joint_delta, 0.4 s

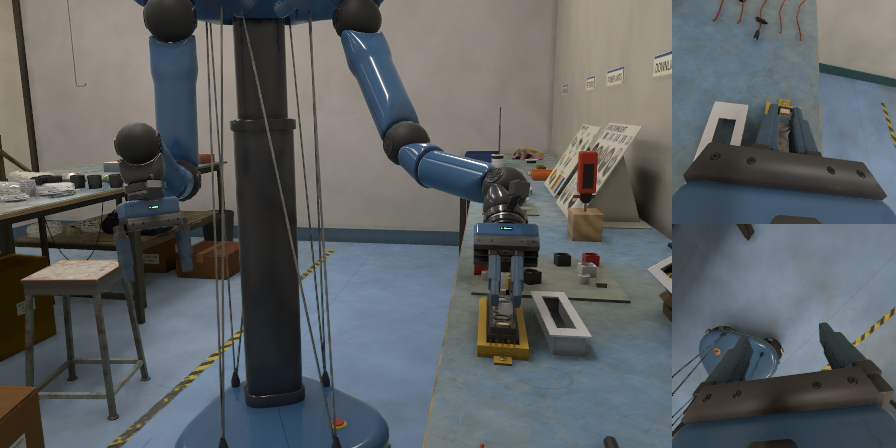R joints 10 0 115 8 -103 147, 463 -254 68, 21 9 -97, 42 -91 1, 94. L joints 12 32 53 45 -47 121, 768 243 69, 72 -37 -58, -46 -89 0, 19. Torso joints 651. Base. Camera 1495 -169 330, -96 22 -19, 23 97 -2

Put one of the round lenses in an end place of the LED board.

L494509469511520484497 B500500500
